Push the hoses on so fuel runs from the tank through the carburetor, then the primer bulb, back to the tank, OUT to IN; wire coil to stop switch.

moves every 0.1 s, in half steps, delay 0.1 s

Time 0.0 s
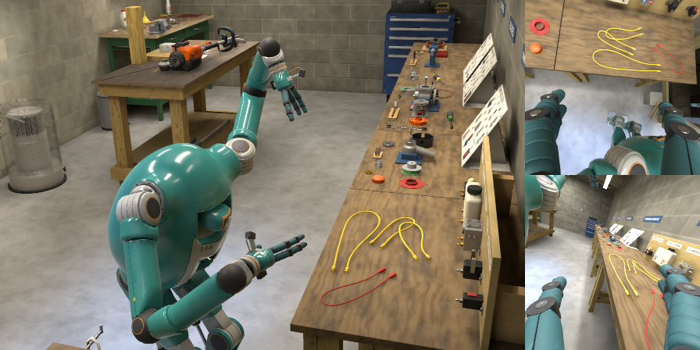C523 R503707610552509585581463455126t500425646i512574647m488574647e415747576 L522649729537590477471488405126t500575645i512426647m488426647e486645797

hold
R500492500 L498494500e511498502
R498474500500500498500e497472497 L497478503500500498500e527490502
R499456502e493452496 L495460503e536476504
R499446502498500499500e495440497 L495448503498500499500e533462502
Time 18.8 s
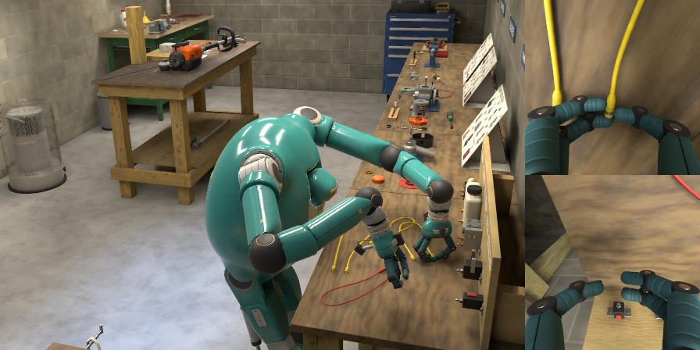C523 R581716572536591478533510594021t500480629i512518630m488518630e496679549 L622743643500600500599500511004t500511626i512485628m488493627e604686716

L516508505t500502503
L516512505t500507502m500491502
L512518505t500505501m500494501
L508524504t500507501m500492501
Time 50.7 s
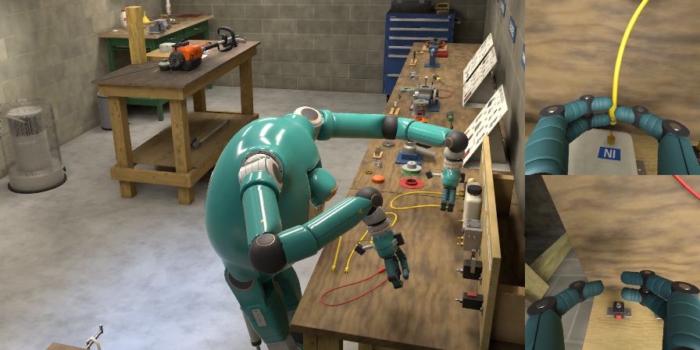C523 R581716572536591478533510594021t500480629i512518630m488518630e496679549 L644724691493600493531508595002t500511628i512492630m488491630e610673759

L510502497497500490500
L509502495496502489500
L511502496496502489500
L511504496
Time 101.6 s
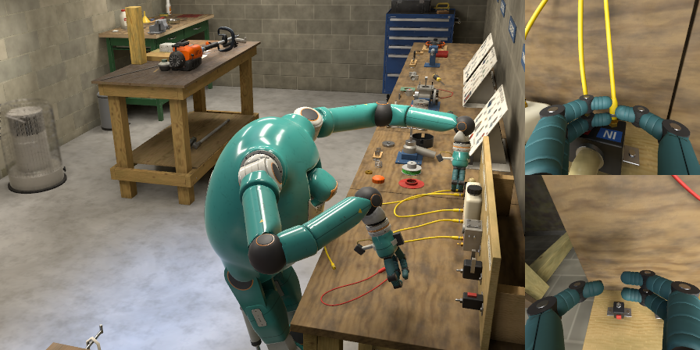C523 R581716572536591478533510594021t500480629i512518630m488518630e496679549 L663725727491597478534524591003t500512630i512491632m488492631e604666777

L479502507
L475500508
L477500507
L480496504
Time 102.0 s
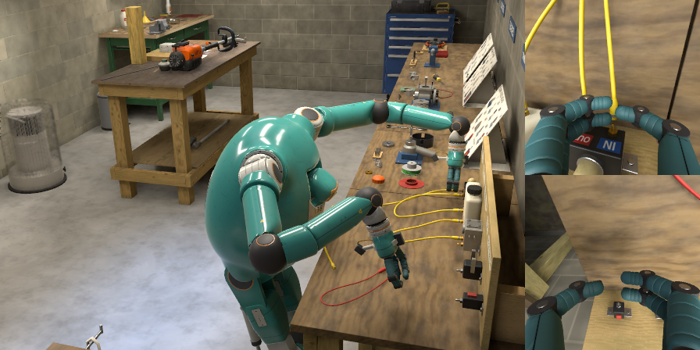C523 R581716572536591478533510594021t500480629i512518630m488518630e496679549 L659725728491597478533524591003t500512630i512492631m488492631e602664781

L485494505
L492496502
hold
hold
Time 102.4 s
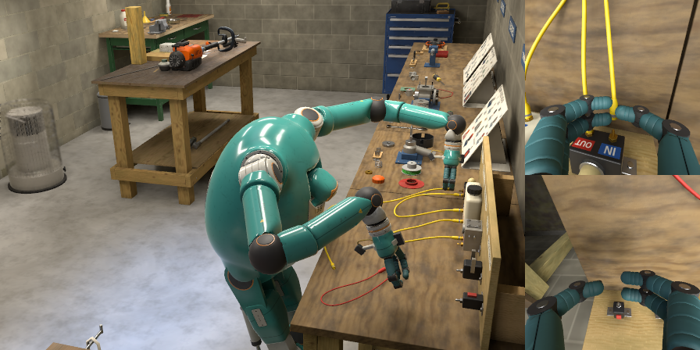C523 R581716572536591478533510594021t500480629i512518630m488518630e496679549 L657724729491597478533524591003t500512630i512492631m488492631e600663785

hold
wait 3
L494502500499504498500
L487508500503510497500
L479516499507516496500
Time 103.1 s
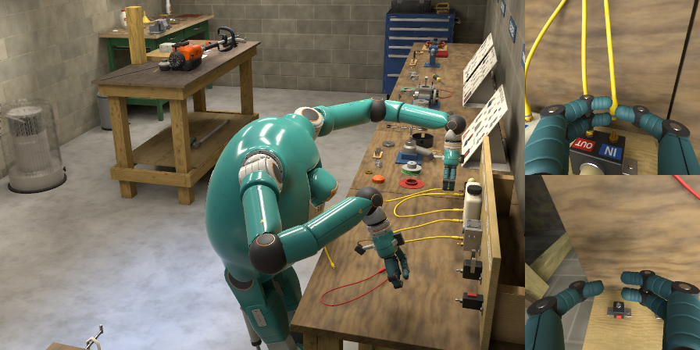C523 R581716572536591478533510594021t500480629i512518630m488518630e496679549 L656724729491597478535524591003t500512630i512492631m488492631e600663785

L468522498509522495500
L461526498512526492500
L458530499514530491500t500486491i500513492m500512493
L453532498514532491500
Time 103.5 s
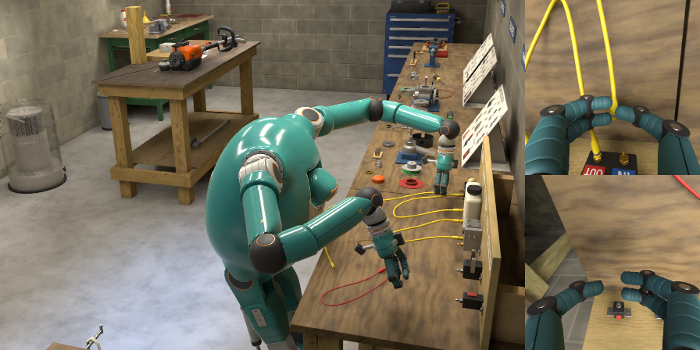C523 R581716572536591478533510594021t500480629i512518630m488518630e496679549 L650729729493599486549516585003t500512630i512492631m488492631e598663787

L455532498512532492500
L461530498512530492500
L468530500511524494500
L480528498507516496500
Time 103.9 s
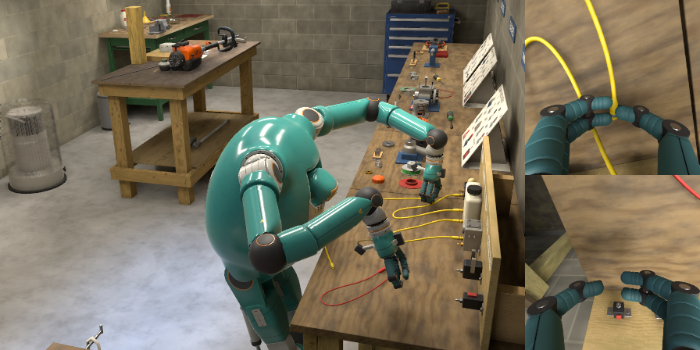C523 R581716572536591478533510594021t500480629i512518630m488518630e496679549 L640735729498600496569504572003t500512630i512492631m488492631e597664790

L491526499
L496524501502502499500
L498520501
hold
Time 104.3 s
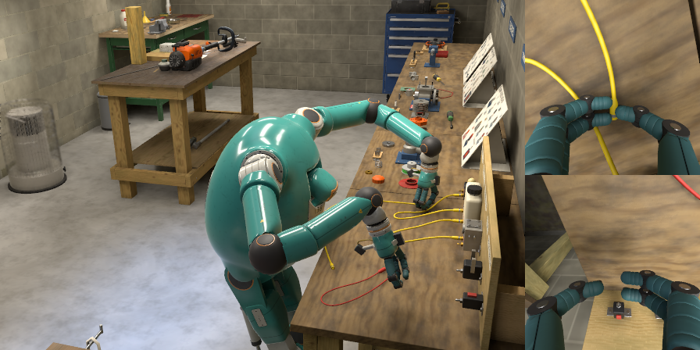C523 R581716572536591478533510594021t500480629i512518630m488518630e496679549 L638741729500600500574500567003t500512630i512492631m488492631e597666790

hold
L498504501
hold
Lm500511493
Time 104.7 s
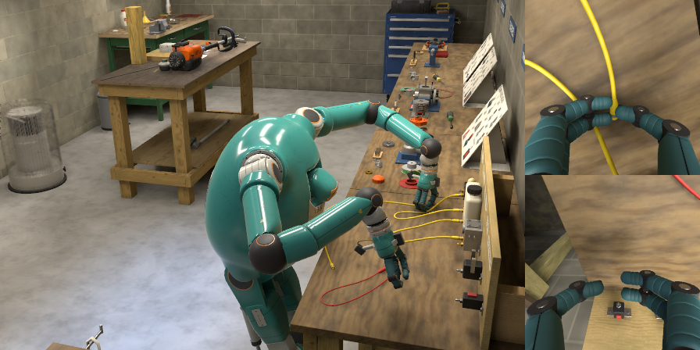C523 R581716572536591478533510594021t500480629i512518630m488518630e496679549 L638742729500600500574500567003t500512630i512492631m488492631e597667790

Lt500490493i500508494m500506495
Lt500500498i500498498m500497498
Lt500507500i500491499m500490500
Lt500508501i500490500m500489501
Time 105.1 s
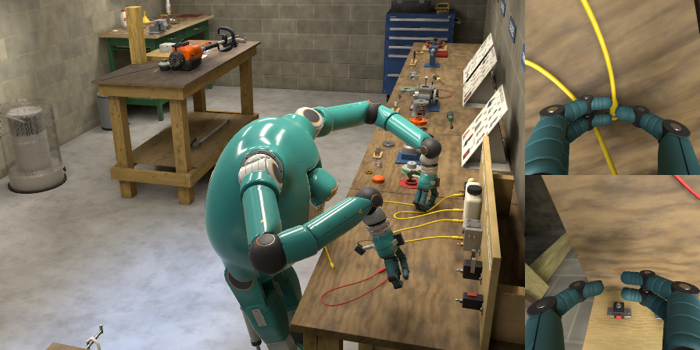C523 R581716572536591478533510594021t500480629i512518630m488518630e496679549 L638742729500600500574500567004t500512629i512491631m488492630e597667790

Lt500507501i500491501m500489502
Lt500503500i500496500m500491501
Li500499500m500493501
hold
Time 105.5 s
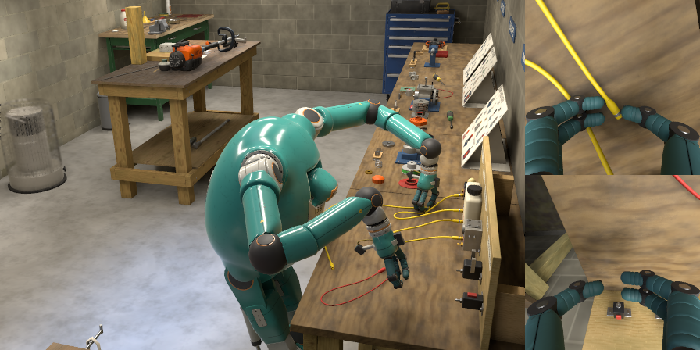C523 R581716572536591478533510594021t500480629i512518630m488518630e496679549 L638742729500600500574500567021t500520629i512481631m488482630e597667790

Lt500499500
Lm500498501
hold
Lm500499502
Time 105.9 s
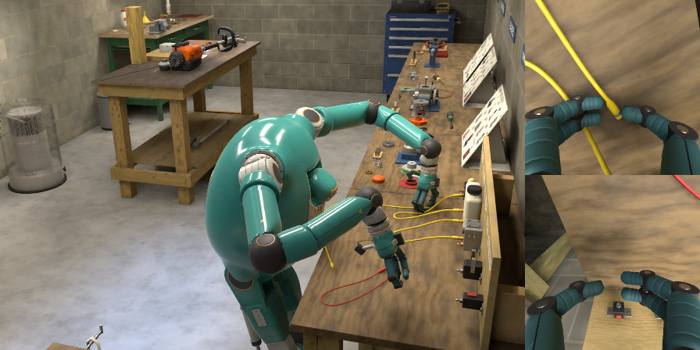C523 R581716572536591478533510594021t500480629i512518630m488518630e496679549 L638742729500600500574500567022t500519629i512481631m488479630e597667790

Lm500500502
hold
Lm500500501
hold
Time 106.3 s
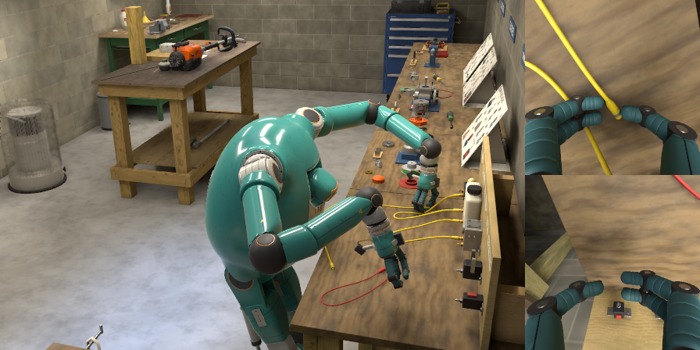C523 R581716572536591478533510594021t500480629i512518630m488518630e496679549 L638742729500600500574500567021t500519629i512481631m488480631e597667790

Lm500500501
hold
L500500500m500501500
L500490500e500488500
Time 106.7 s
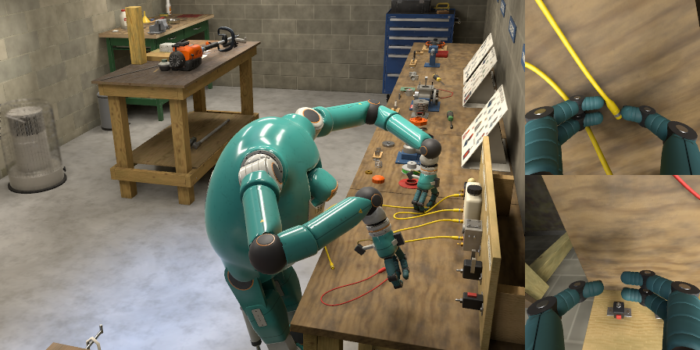C523 R581716572536591478533510594021t500480629i512518630m488518630e496679549 L638742729500600500574500567021t500519629i512481631m488481632e597667790

L500476500
L502456499
L499448503m500500499
L496466506
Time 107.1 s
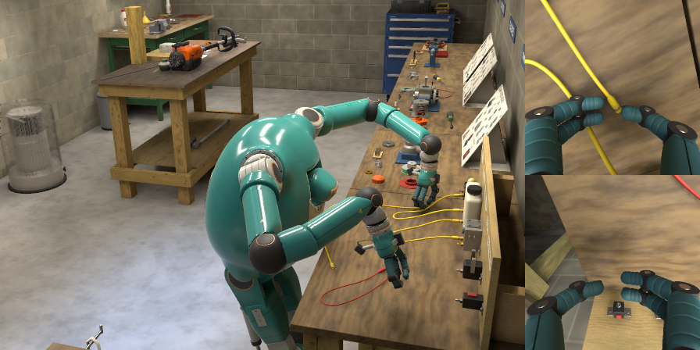C523 R581716572536591478533510594021t500480629i512518630m488518630e496679549 L637737729500600500574500567021t500519629i512481631m488481631e596664790

L492494509
hold
L499502503
hold
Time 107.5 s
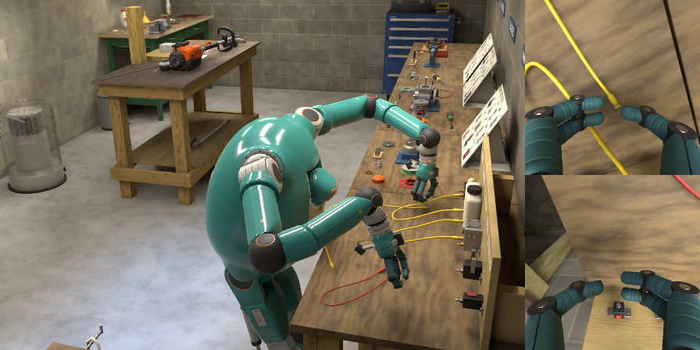C523 R581716572536591478533510594021t500480629i512518630m488518630e496679549 L636733730500600500574500567020t500519629i512481631m488482630e595662792

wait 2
L500502500500496500500
L500504500500490500500
L499506498500482500500
L499508498500474500500
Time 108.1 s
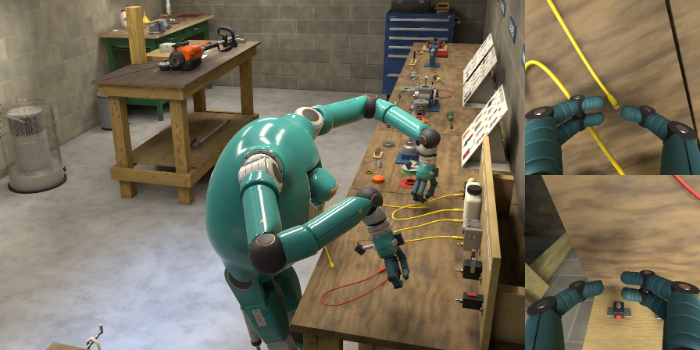C523 R581716572536591478533510594021t500480629i512518630m488518630e496679549 L636733730500600500572500570020t500519629i512481631m488482630e595662792

L500510500500470500500
L500510500500466500500
L500510500500464500500
L500510500500464500500
